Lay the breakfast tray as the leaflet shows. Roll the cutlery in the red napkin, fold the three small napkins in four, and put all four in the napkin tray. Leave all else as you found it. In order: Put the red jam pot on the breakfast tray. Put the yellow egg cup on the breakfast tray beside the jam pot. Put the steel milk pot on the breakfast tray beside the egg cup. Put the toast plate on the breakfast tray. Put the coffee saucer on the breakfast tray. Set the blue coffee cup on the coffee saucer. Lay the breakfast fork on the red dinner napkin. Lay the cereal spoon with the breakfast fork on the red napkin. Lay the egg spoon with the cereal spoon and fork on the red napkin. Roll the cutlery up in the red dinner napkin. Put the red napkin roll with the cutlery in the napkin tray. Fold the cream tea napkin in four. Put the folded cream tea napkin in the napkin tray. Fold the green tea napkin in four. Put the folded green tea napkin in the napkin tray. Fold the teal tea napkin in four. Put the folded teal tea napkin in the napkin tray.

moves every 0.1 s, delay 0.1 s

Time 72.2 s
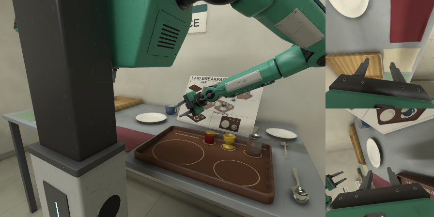C514 R516559467430550552541587471044e615482389 L421525500482597518428500431062e341454470

R488491525504496507500e481472547
R492490521503496505500
R495491518503496504500
R498492514502497503500e485482525
R500493510502498502500e488485519
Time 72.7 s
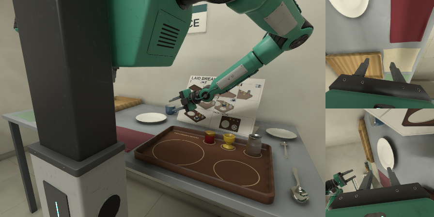C514 R511555479422539548533592479044e607470408 L421526500482597518428500431062e341454470

R500494506e492488513
Re496496506
hold
hold
hold
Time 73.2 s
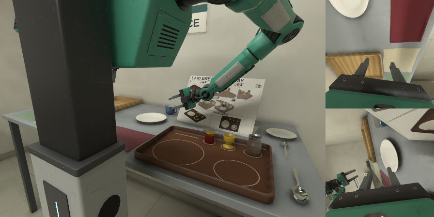C514 R511553482421538548532593481044e605467411 L421525500482597518428500431062e341454470

R497508500
R493517502500500500497
R490525503
R488529504
R490528503
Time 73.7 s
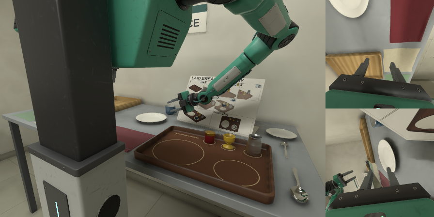C514 R508561483420537548532593480041e600475414 L421526500482597518428500431062e341454470

R491523502501499500500
R494516501
R496512500
R497511500
R497511500e494513499
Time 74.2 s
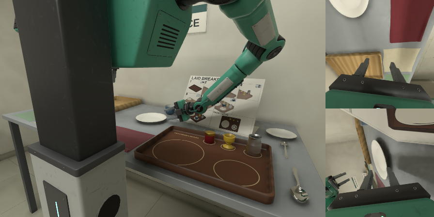C514 R504572485420537547532593482041e595483416 L421526500482597518428500431062e341454470

R497510501e495513498
R499509501e495511499
R499505499e496506500
R500501499
hold
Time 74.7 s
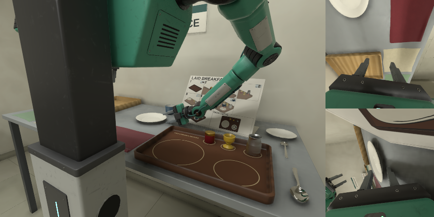C514 R503576485420537547532593481041e593487415 L421525500482597518428500431062e342454470

hold
R497500500
R494500502
R491500504
R490500504
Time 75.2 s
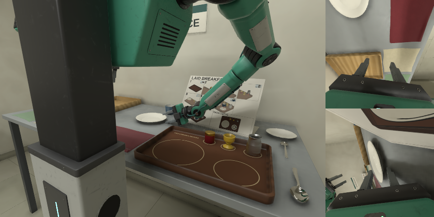C514 R501576486420537547532593481041e592487416 L421525500482597518428500431062e342454470

R490500504
R491500504
R491500504
R492500503
R494500502
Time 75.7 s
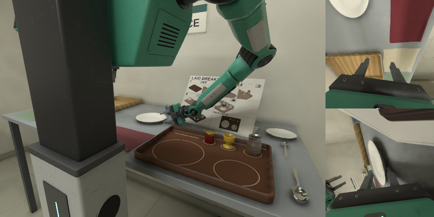C514 R498576489420537547532593481041e589488418 L421525500482597518428500431062e342454470

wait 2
R498500500
hold
R497500500
R496500501
R495500502
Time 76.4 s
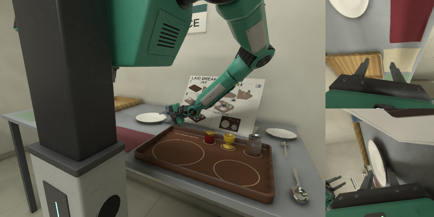C514 R497576489420537547532593481041e589488419 L421525500482597518428500431062e342454470

R495500501
R496500501500500500494
hold
hold
hold
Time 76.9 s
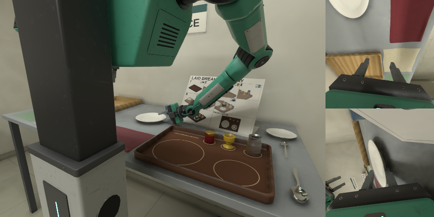C514 R495577490420538547533593481035e587489419 L421526500482597518428500431062e341454470

hold
hold
R501499498500501500492
hold
hold
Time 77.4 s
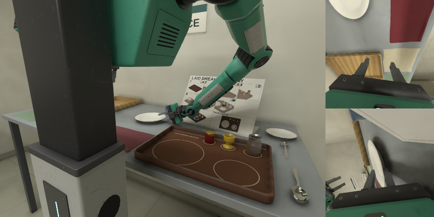C514 R495577490420538547532593481027e588489419 L421525500482597518428500431062e342454470

hold
R500499499501500500493
hold
hold
hold
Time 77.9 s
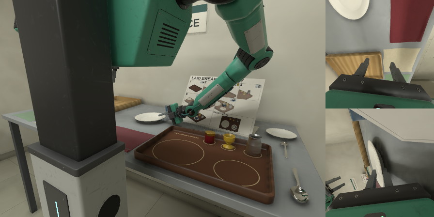C514 R495577490421538548533593481020e588490419 L421525500482597518428500431062e342454470

R500498499500500501493
hold
hold
hold
R500499498500500500487
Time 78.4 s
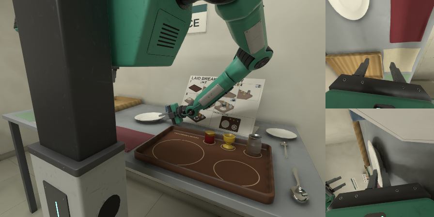C514 R495576490420537548532593481013e588489419 L421526500482597518428500431062e342454470

hold
hold
hold
hold
hold
hold
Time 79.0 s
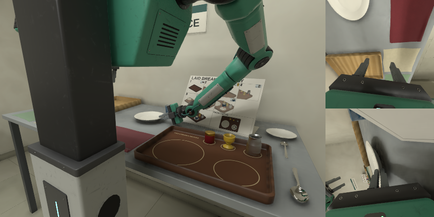C514 R495577490421538547533592480006e588489419 L421526500482597518428500431062e342454470

hold
hold
hold
R501497499
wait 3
R500493498
R500488498
R501485499
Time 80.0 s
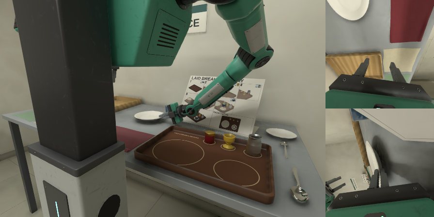C514 R495574490421538547533592480006e589488419 L421526500482597518428500431062e342454470

R501485499
R500485498
R500486498
R500486499
R500488499
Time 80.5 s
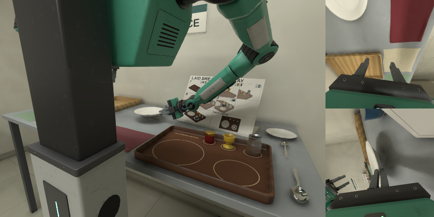C514 R496567490421538547533592480006e592484418 L421526500482597518428500431062e342454470

R500492499501500502500
hold
hold
hold
hold
R501493493
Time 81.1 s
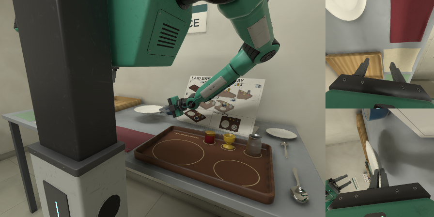C514 R496566490420537547532593481006e593483418 L421526500482597518428500431062e342454470

R503488488
R505483483
R507482479
R507484473
R507489468
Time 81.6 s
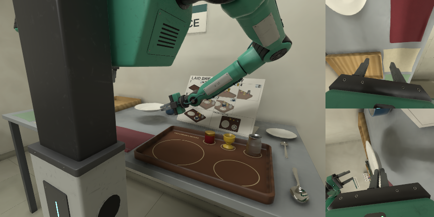C514 R498559481420537548532593481006e601482410 L421526500482597518428500431062e342454470

R506495463
R505498462
R505498461
R506498462
R506499461
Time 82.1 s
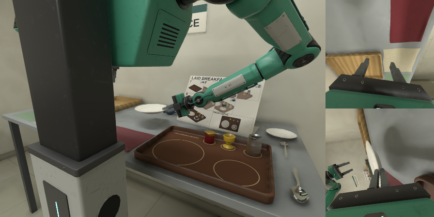C514 R501558462420537548532593481006e611489391 L421525500482597518428500431062e341454470

R506499462
R506499461
R505498462
R506498462
R507498462
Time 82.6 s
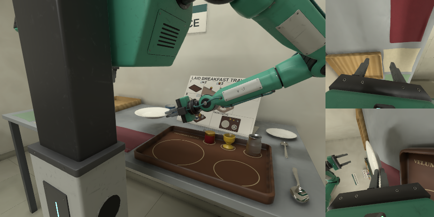C514 R505558441420537548532593481006e617493371 L421525500482597518428500431062e341454470

R508499463
R509499463
R512499465
R514500465
R516500466
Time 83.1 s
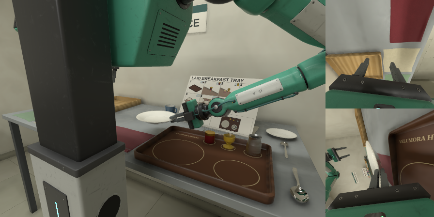C514 R511558422420537548531593481006e622489356 L421525500482597518428500431062e342454470

R517499467
R518500468
R519500468
R520500467
R520500468
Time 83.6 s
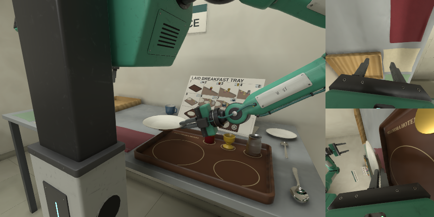C514 R520559407420537548531593481006e626479345 L421525500482597518428500431062e342454470

R520501469
R518501471
R516502475
R513504479
R508508486
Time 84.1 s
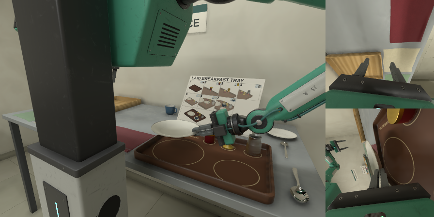C514 R529560393420537548531593481006e627471337 L421525500482597518428500431062e342454470

R504512493
R501512498
R500510499
R499505499
hold
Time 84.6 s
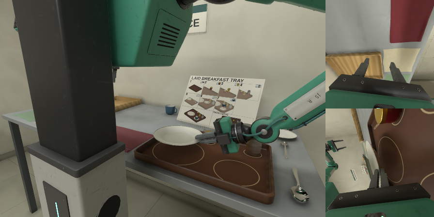C514 R530566391420537548532593481006e627474338 L421525500482597518428500431062e342454470

hold
hold
R500499499
hold
hold
R499499500
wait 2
R500499499
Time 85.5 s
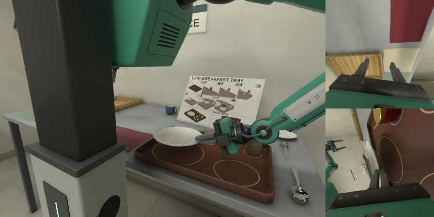C514 R530566391420537548532593481006e627474338 L421525500482597518428500431062e342454470

hold
R499503499500499499500
R498510499499499498500
R498514500499500497500
R498514499499501497500
R499512499
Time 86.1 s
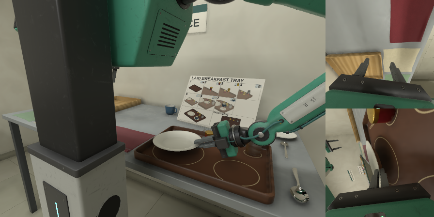C514 R529572392422542547536591479006e626477339 L421525500482597518428500431062e342454470

R499509499500500500500
R500507499
R500506499
R500505499
hold
